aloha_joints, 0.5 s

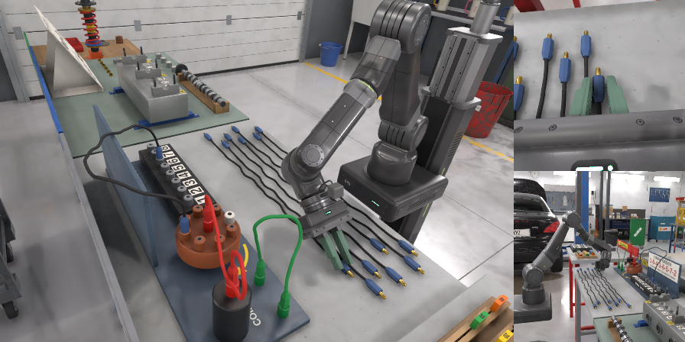R joints -15 44 77 58 61 72, 568 269 22, -2 77 -64, 100 3 0, 19. Torso joints 337. Base. Camera 1021 575 590, -47 -68 -57, -84 53 6
[-0.255, 0.771, 1.337, 1.015, 1.073, 1.263, 0.18, 0.337, 0.000, 0.000, 0.000]

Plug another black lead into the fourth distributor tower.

[-0.253, 0.785, 1.324, 1.015, 1.073, 1.259, 0.18, 0.337, 0.000, 0.000, 0.000]
